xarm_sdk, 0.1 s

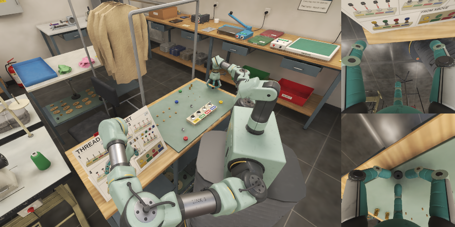R 219 -801 825, 0 0 -100, 0 100 0, 34, tips 0 -25 133, 22 12 132, -21 12 132. L 505 214 1006, 0 0 -100, -9 -100 0, 142, tips 0 82 147, 71 -41 147, -71 -41 147. Base. Camera 200 547 1664, 22 -72 -66, -96 -27 -3
right.set_servo_cartesian([218.5, -800.7, 824.9, -179.8, -0.2, 179.9])
right.set_gripper_position(202)
right.move_thumb(0.0, -25.1, 132.7)
right.move_index(21.7, 12.3, 132.3)
right.move_middle(-21.4, 12.2, 132.4)
left.set_servo_cartesian([504.8, 213.7, 1006.1, -180.0, 0.1, -5.3])
left.set_gripper_position(850)
left.move_thumb(0.0, 82.0, 146.6)
left.move_index(71.1, -41.0, 146.5)
left.move_middle(-71.1, -41.0, 146.5)
base.move(0.0, 0.0, 0.0)

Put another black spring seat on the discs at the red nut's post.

right.set_servo_cartesian([218.5, -800.3, 813.8, -179.8, -0.2, 180.0])
right.set_gripper_position(200)
right.move_thumb(0.0, -24.8, 132.2)
right.move_index(21.8, 12.5, 132.2)
right.move_middle(-22.0, 12.7, 132.3)
left.set_servo_cartesian([504.7, 213.7, 1006.1, -180.0, 0.1, -5.3])
base.move(0.1, -0.3, 0.0)
